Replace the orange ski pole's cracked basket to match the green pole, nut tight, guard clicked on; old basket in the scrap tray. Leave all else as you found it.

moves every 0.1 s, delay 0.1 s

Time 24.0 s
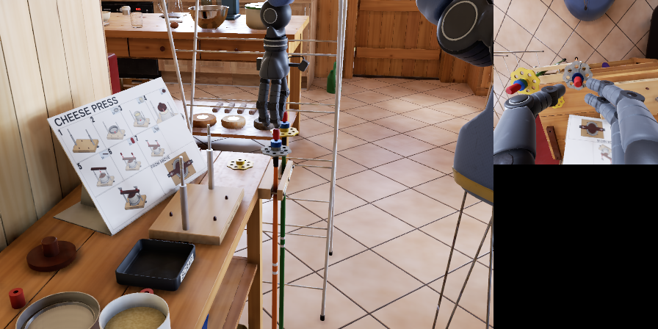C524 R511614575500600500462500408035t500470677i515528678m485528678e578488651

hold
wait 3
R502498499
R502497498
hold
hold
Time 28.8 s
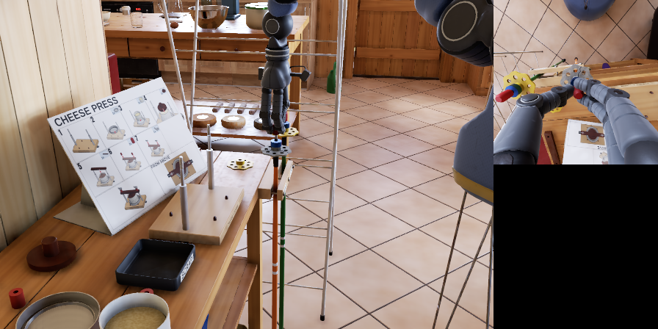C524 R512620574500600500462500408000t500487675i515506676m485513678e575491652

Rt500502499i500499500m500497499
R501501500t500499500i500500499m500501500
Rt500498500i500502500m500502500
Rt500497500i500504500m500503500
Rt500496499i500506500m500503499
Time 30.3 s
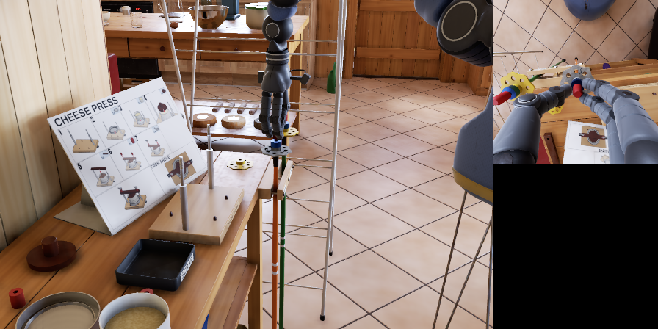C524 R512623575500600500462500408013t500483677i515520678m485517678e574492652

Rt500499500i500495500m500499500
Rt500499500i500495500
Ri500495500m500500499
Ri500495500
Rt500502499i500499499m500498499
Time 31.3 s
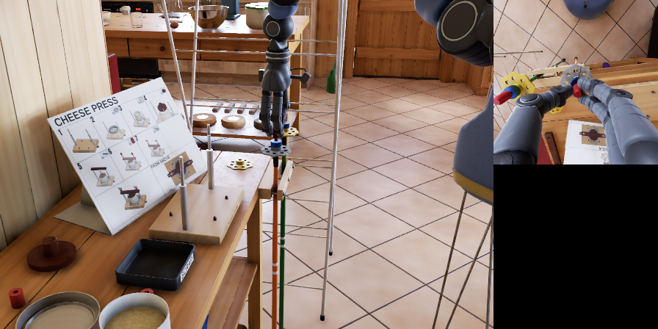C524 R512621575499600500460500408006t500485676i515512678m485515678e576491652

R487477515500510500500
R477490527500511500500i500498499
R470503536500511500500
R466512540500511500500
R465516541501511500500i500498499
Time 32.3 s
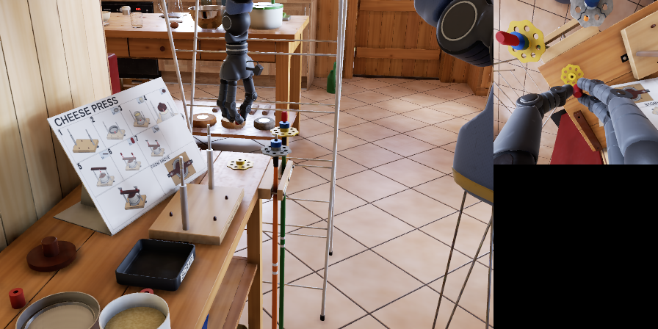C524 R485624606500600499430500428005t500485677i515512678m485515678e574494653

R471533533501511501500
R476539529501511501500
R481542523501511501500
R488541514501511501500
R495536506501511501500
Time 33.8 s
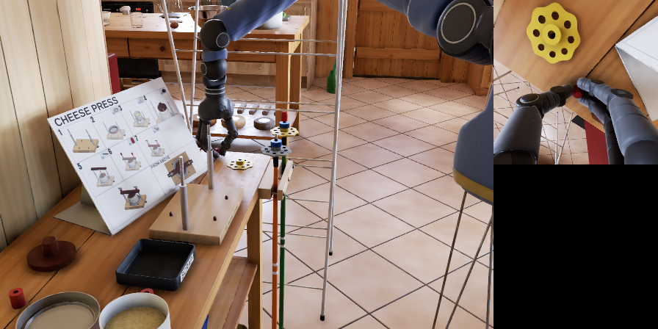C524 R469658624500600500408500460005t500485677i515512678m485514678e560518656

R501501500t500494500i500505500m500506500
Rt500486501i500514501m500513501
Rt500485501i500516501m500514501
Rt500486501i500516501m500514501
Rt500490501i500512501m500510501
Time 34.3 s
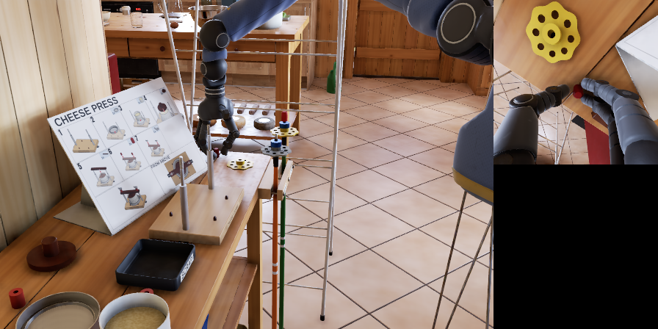C524 R469658625500600500408500460024t500475676i515522677m485523677e560519656

Rt500495501i500506501m500506501
Rt500503500i500498500m500498500
Rt500507499i500495500m500495500
Ri500494500
hold
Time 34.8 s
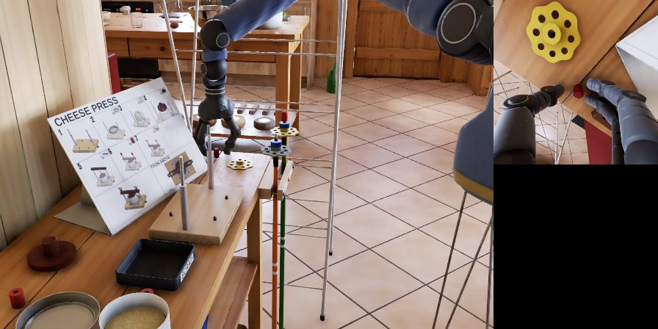C524 R469658625500600500408500460035t500470676i515528677m485528678e560519656

R502500499
R502495499500501500500t500499500i500499500m500499500
R502489500500502500500t500497501i500502501m500502501
R502480500500504500500t500496501i500504501m500504501
R502473498501506500500m500503501
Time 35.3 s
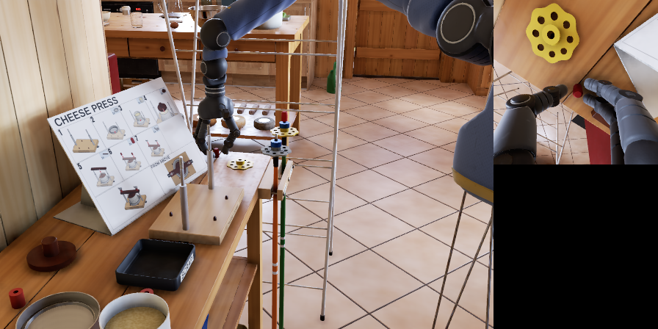C524 R469657625499600500408500462028t500474676i515524678m485525678e560517656

R504464495501507500500i500502500m500501500
R508458491500507500500
R515455483500506500500
R522459474500506499500
R528466468500506499500
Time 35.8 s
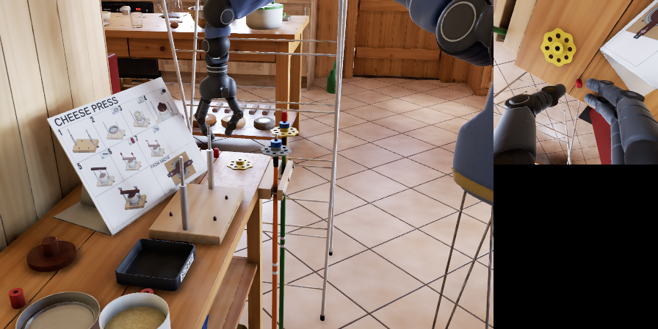C524 R472639621499600501404499472034t500471676i515527678m485527678e567508656

R530472466499507499500
R531476464499507499500
R532479462499506499500
R533481461500506500500e509491499
R534482460500507500500
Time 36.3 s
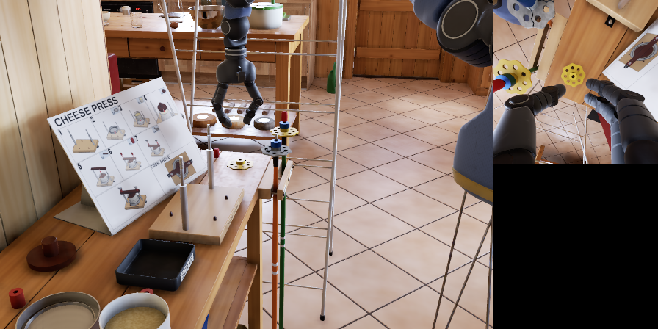C524 R487624603499600501401499484034t500471676i515527678m485527678e575500656

R534484460499507499500e505492498
R534486460499506499500e502480491
R534490460499506499500e499480490
R533495461499506499500e496493495
R526506469499507499500e492508501
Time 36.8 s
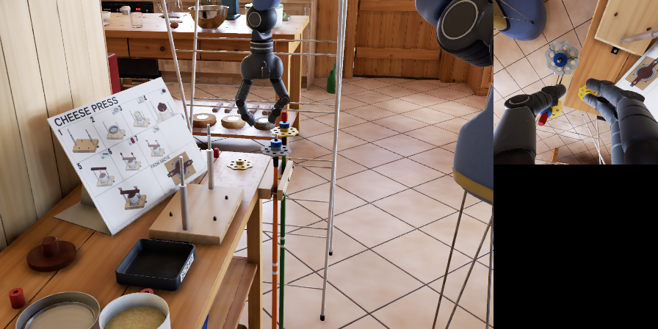C524 R504617583499600502400499496034t500471676i515527678m485527678e577491653

R518517479499507499500
R510522488499506499500
R504522495499505500500
R502517499499504500500
R502512499
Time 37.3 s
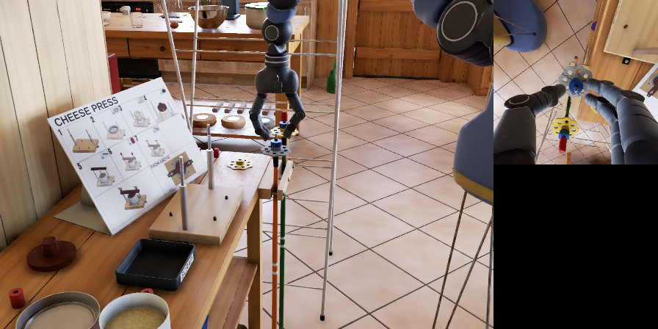C524 R512625574500600501400500507034t500471676i515528678m485527678e571497653

R502508499500501500500
R501506499
R500503499
hold
hold
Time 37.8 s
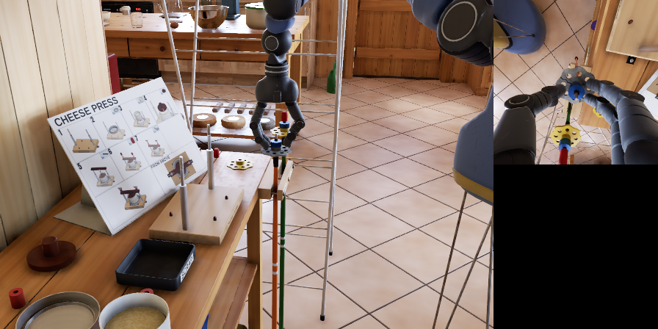C524 R512630574500600500400500509034t500471676i515527678m485527678e569501654

Rt500504500i500496500m500496500
Ri500495500m500495500
Rt500505500i500495500m500495500
Rt500504500i500495500m500495500
Rt500501500i500495500m500495500
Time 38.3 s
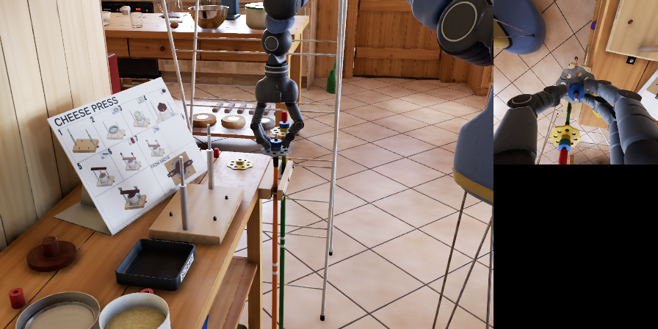C524 R512630574500600500400500509025t500475676i515523678m485523678e569501654

Rt500499500i500495500m500495500
Ri500495500m500495500
Rt500501500i500499500m500499500
Rt500509497i500495498m500495498
Rt500516495i500490496m500490496
Rt500520492i500486494m500485494
hold
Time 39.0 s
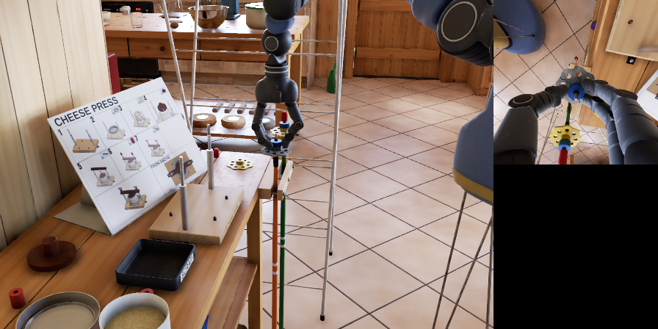C524 R512630574500600500400500509019t500477676i515518678m485518678e569501654

Rt500519493i500487495m500485494
hold
hold
R501498500500481500500
R501498500500461500500
R501498499500451500500
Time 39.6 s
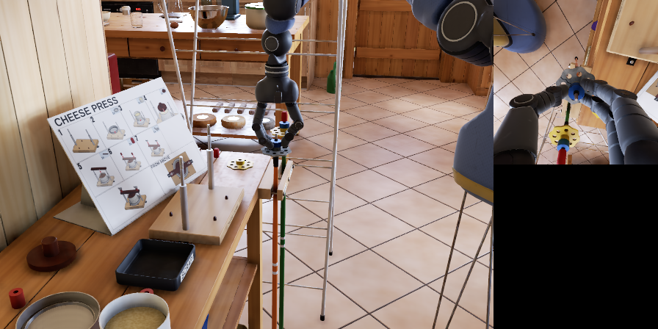C524 R512630574500600500400500500017t500478676i515517677m485518678e569501654

R501498499500450500500
R501498499500450500500
R501498499499450500500
R501498499499451500500
R501498499500450500500
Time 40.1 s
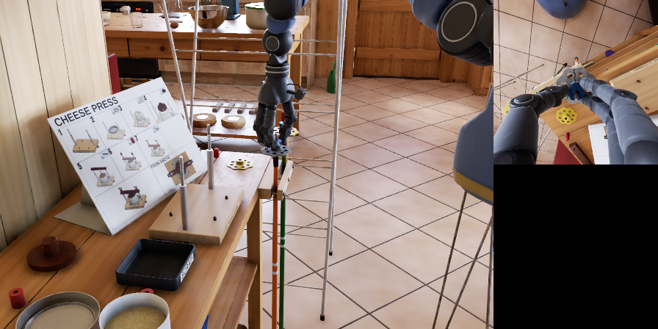C524 R512630574500600500436500423017t500478676i515516677m485517678e570499653

R501498498500450500500
R501498498500450500500
R501498498499450500500
R501498498499450500500e502494498
R501498498499450500500
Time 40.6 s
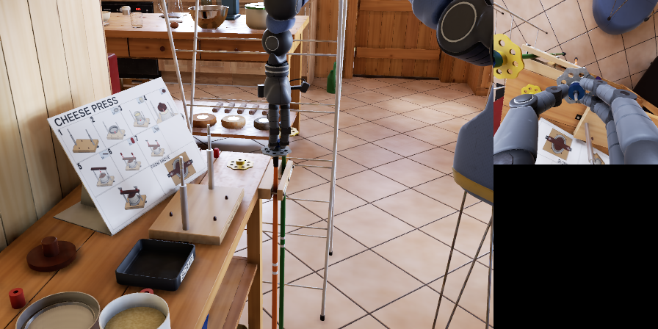C524 R512630574500600500520500402017t500477676i515516677m485517678e570498653

R502498498500451500500
R502498498500450500500
R502498497499450500500
R502498497499450500500
R502498498499450500500
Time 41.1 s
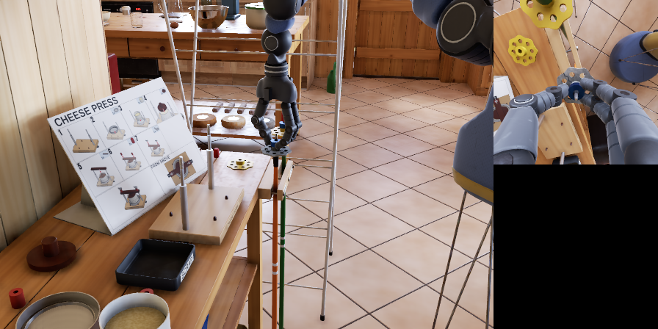C524 R512630574500600500589500453017t500477676i515516677m485517678e570495652

R503498498500451500500
R503498498500451500500
R503498498500450499500
R503498498500450499500
R503498498499450499500
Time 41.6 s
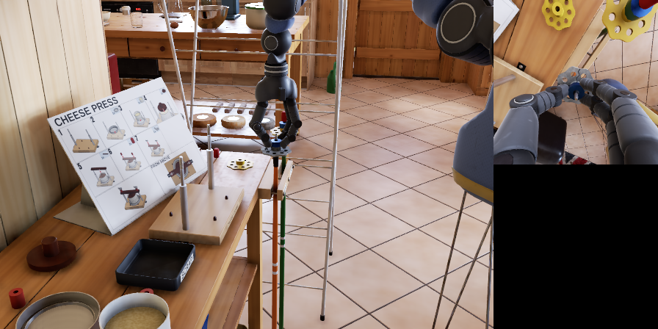C524 R512630574500600500592500539016t500478676i515516677m485517678e570494651

R503498498499450500500
R503498499500450500500e500494497
R503498499500450500500
R503498499500450499500
R503498499500451499500
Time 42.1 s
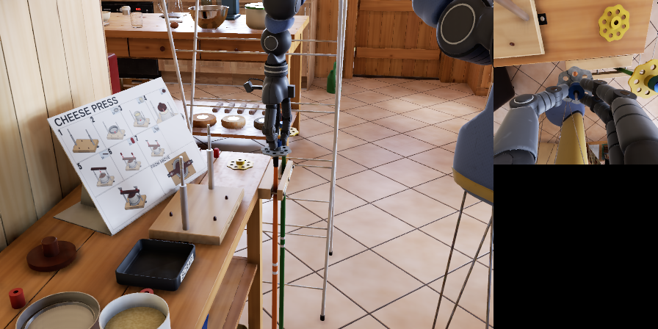C524 R512630574500600500527500596016t500478676i515516677m485517678e569492650

R503498499500450499500
R503498499499450500500
R503498500499450500500
R502498500500452500500
R502498500500466500500
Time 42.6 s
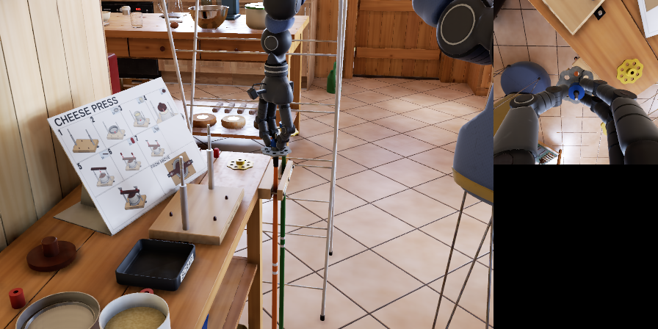C524 R512630573500600500443500582016t500478676i515516677m485517678e569491649

hold
R502498500500497500500
hold
Rt500516494i500490497m500487496
Rt500507498i500496499m500495498
Rt500499500i500501500m500501500
Rt500498500i500502500m500502500
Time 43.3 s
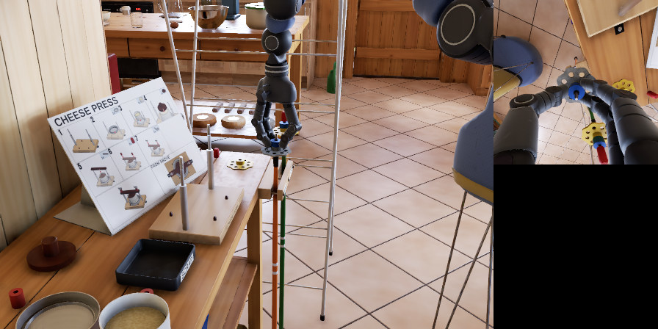C524 R512630574500600500421500561019t500476677i515518678m485519678e569490649

Rt500497500i500503500m500503500
Rt500497500i500504500m500504500
Rt500497500
Rt500499500
Rt500501500
hold
R501498499500501500500i500503500m500502500
R501498499500516500500t500499500
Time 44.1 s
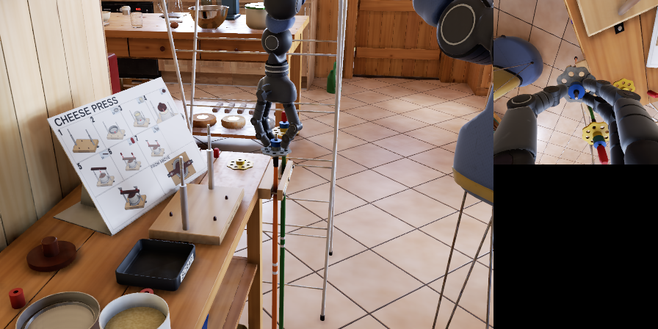C524 R512630574500600500421500561026t500474677i515522678m485523678e569490649

R501499499501535500500t500499500i500503500m500502500
R501499499501547500500
R501499499500550500500m500501500
R501498499500550500500e503501502
R502498499500550500500
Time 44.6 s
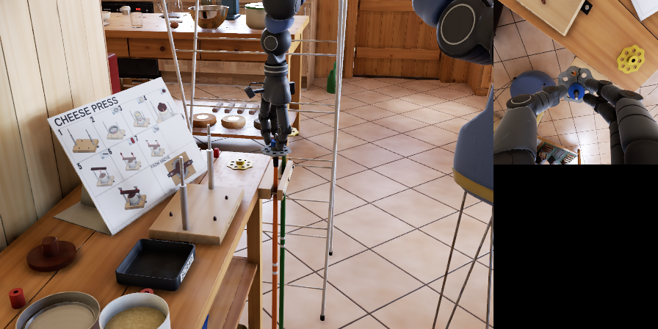C524 R512630573501600500478500597029t500473677i515525678m485525678e569492649

R502498500501550500500
R501498500501550501500
R501499500501550501500
R501499499500549500500
R501499499500550500500
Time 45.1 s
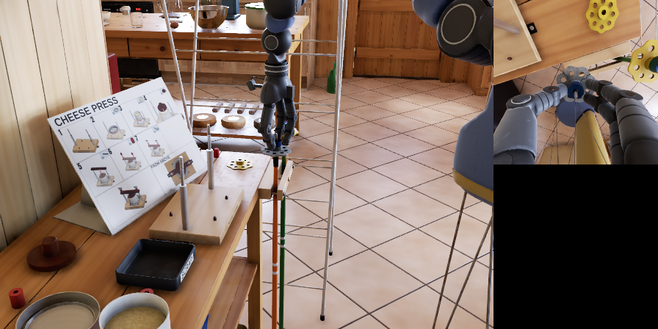C524 R512630574500600500562500578030t500473677i515525678m485525678e570493650

R501498499500550500500
R501498499501550500500
R501498499501550500500
R501499499501550500500
R502499499500550500500
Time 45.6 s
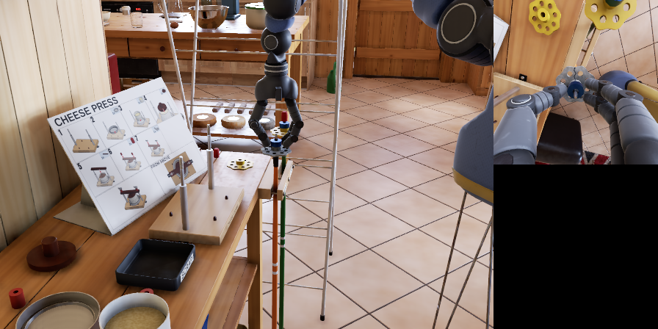C524 R512630573500600500600500500030t500473677i515525678m485525678e570495651

R502499500500550500500
R502498500501550501500
R501498499501550501500
R501498498500550500500
R501499499500550500500e500500501
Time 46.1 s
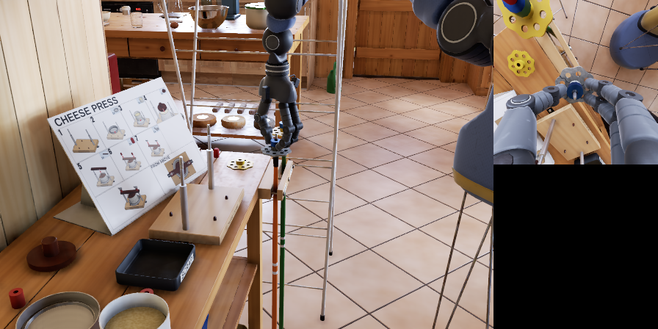C524 R512630573499600500562500421030t500473677i515525678m485525678e570496652

R501499500500549500500
R501498499500550500500
R501498499500550500500
R502499499501550500500
R502499499501550500500
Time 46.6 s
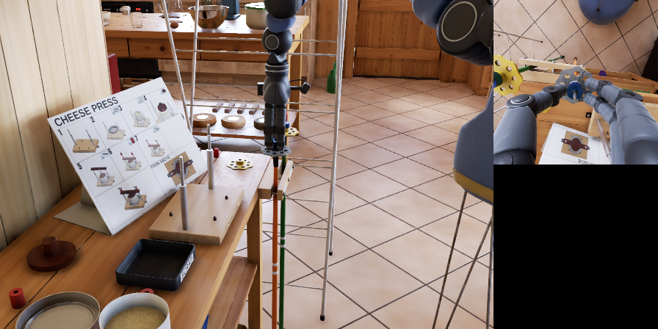C524 R512630574499600500477499403030t500473677i515525678m485525678e570497653

R501499499500549500500
R501498499500550500500t500505500i500495500m500494500
R501498499501550500500
R501498499501550500500t500505500
R501499500500550501500t500499500i500495500m500494500
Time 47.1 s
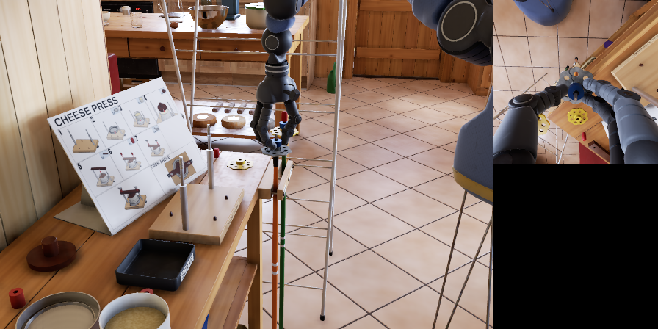C524 R512630573500600501410500457023t500476677i515521678m485521678e569499654

R501499500500550501500i500495500m500499499
R501498499500537500500
R501498499500518500500t500507498i500498499m500496498
Rt500515496i500493497m500489497
Rt500521492i500488494m500484494
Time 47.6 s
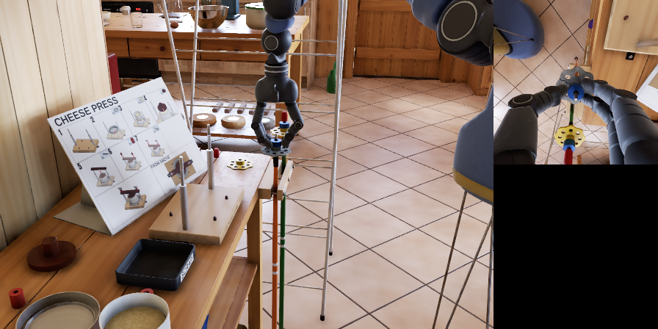C524 R512630573500600500401500517020t500476677i515518678m485520678e569501654

R502498500500487500500t500520492i500487494m500484494
R501498500500468500500i500486495m500483494
R501498500500455500500i500488495
R501498500500450500500
R501498500500448500500t500519492
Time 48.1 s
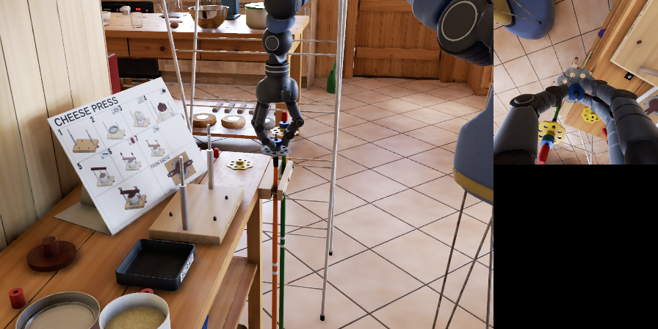C524 R512630573500600500404500471017t500478676i515516677m485519678e570500654

R500498500500449500500
R500498499500449500500
R500498499500450500500e502494499
R500498499499450500500
R500498498499450500500
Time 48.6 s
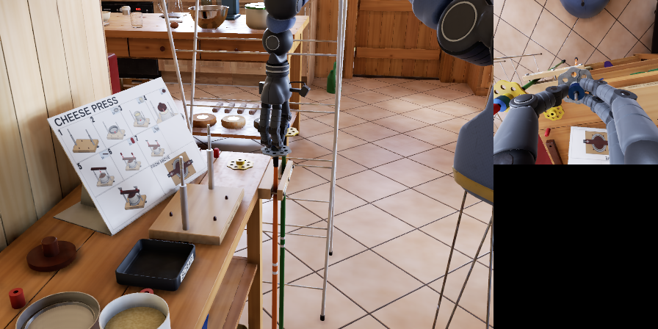C524 R512630574500600500464500407017t500477676i515516677m485518678e570498653

R500498498500450500500
R501498498500449500500
R501498498499449500500
R501498497499450500500
R501498497499450500500t500520492i500490496
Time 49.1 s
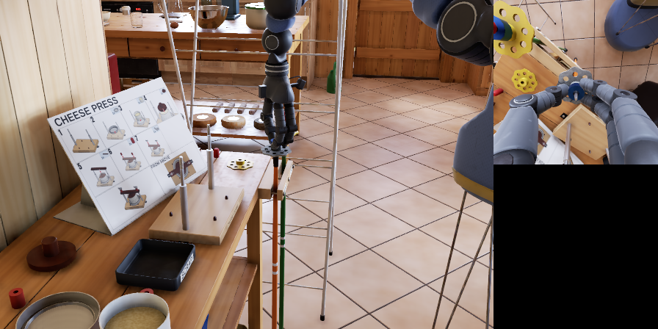C524 R512630574500600500550500414017t500477676i515516677m485518678e570497653

R501498497500449500500
R501498497500449500500
R502498497499450500500
R502498497499450500500e502494498
R502498497499450500500
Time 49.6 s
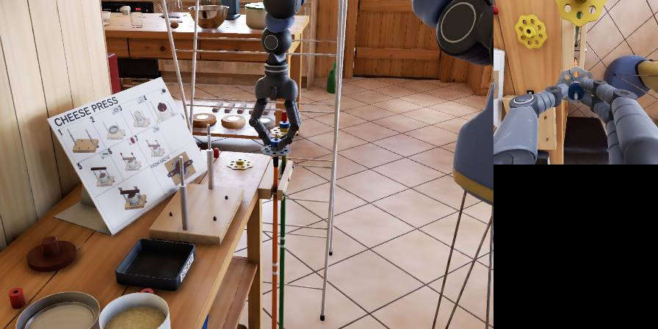C524 R512630574500600500599500486017t500477676i515516677m485518678e570495652

R503498497500450499500
R503498497500449499500
R503498497499449500500
R503498497499450500500
R504498498500450500500
